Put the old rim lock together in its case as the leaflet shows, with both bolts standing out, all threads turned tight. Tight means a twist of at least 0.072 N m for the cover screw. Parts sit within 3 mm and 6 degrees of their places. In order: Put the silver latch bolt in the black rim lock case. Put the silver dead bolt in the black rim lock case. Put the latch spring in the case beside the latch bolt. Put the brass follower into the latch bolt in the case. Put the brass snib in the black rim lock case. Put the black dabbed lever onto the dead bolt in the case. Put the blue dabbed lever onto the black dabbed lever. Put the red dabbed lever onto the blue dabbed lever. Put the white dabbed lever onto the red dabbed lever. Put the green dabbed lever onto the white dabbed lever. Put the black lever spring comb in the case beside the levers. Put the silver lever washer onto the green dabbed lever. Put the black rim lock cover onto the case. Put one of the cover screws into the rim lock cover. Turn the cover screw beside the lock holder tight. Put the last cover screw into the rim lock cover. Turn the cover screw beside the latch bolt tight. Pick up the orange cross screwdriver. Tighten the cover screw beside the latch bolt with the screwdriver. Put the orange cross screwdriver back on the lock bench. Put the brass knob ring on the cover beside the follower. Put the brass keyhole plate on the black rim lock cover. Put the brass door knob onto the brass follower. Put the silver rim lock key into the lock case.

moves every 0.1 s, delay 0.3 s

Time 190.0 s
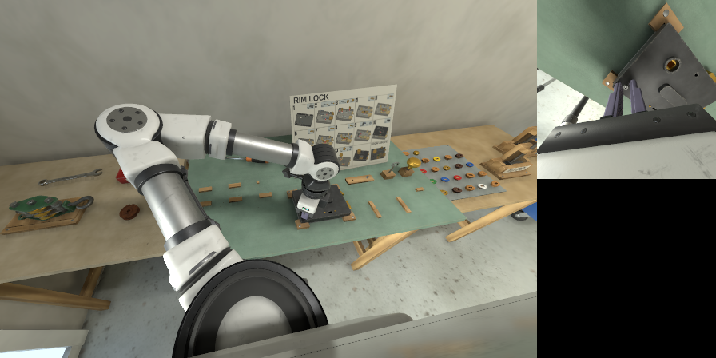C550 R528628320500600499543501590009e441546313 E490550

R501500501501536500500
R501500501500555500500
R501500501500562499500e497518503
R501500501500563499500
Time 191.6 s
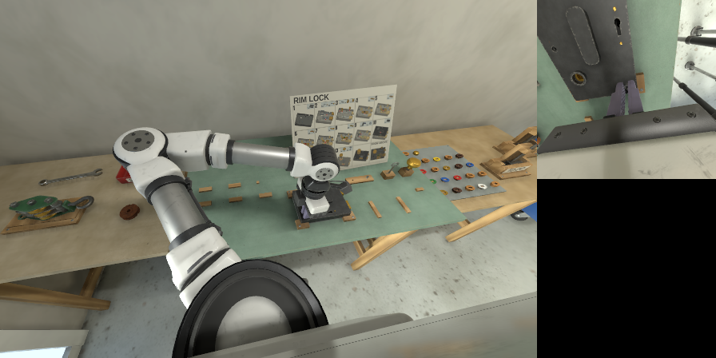C550 R528628320499600499492499400007e438561316 E490550

R501500501500563500500
R501500501501563500500
R501500501501563500500
R501500501501564500500
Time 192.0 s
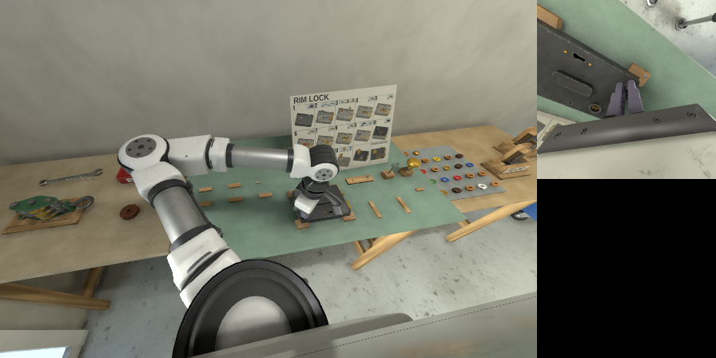C550 R528628320500600499419500441007e438564316 E490550

R501500501500564500500
R501500501500563500500e499510501
R500500501500563500500
R500500501501563500500
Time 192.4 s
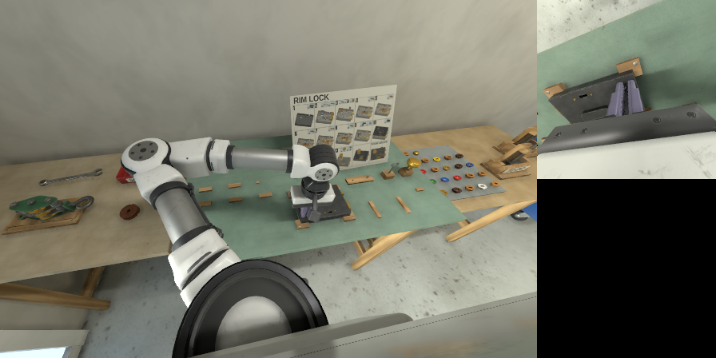C550 R528628320500600500401500513007e437566316 E490550

R500500501501564500500
R500500501501551500500
R500500501500527500500
hold
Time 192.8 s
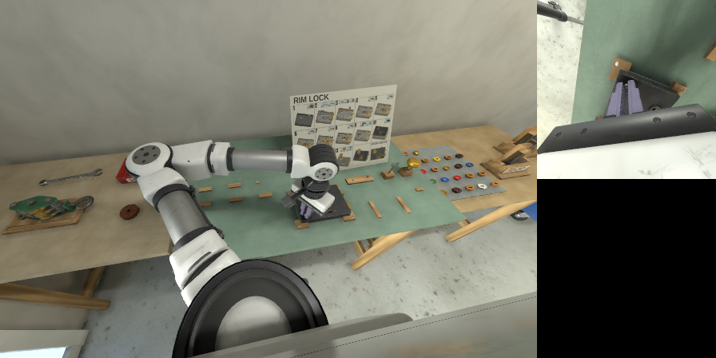C550 R528628320500600499445501584007e437569316 E490550

hold
hold
R500500501501500500510
R500500501501500500506
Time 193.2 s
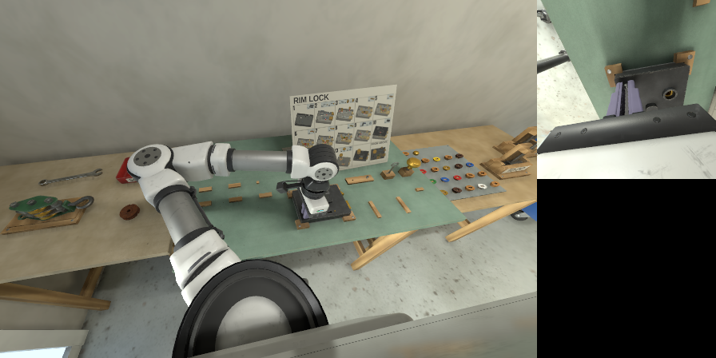C550 R528628320500600499477501597007e437570316 E490550

hold
hold
hold
hold
R500500500500487500500
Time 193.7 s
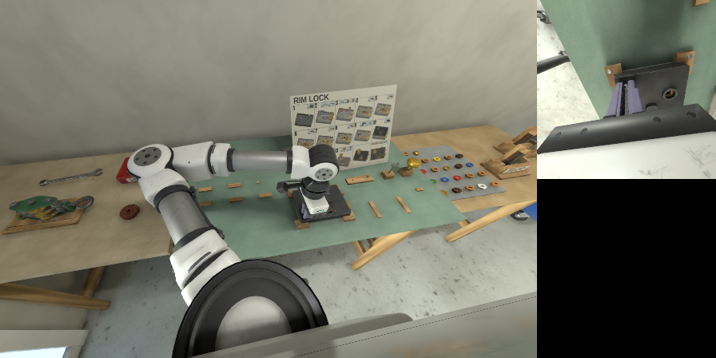C550 R528628320500600499478501597012e437570316 E490550

R500500500500464500500
R500500500499445499500e500499499
R500500500500438499500
R500500500500438500500
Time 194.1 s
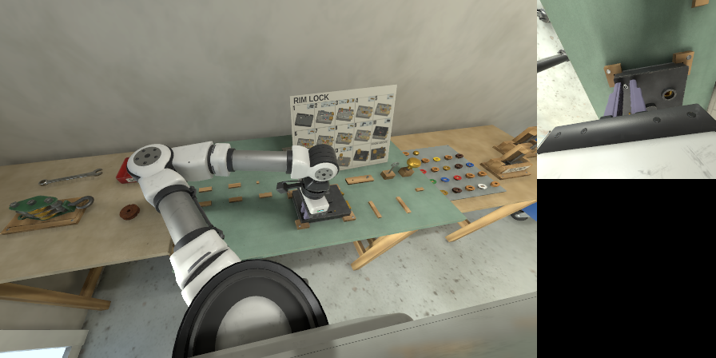C550 R528628320500600500466500594013e437569316 E490550

R500500500500438500500
R500500500499438499500
R500500500499437499500
R500500500500437500500
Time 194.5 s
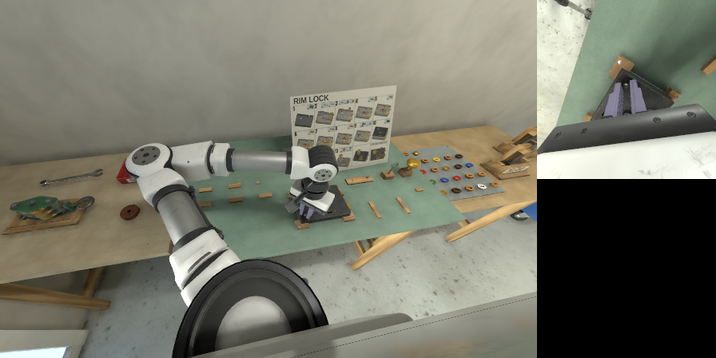C550 R528628321500600500408500538013e437568316 E490550

R500500500500438500500
R500500500500438500500e502495500
R500500500500438499500
R500500500500438500500
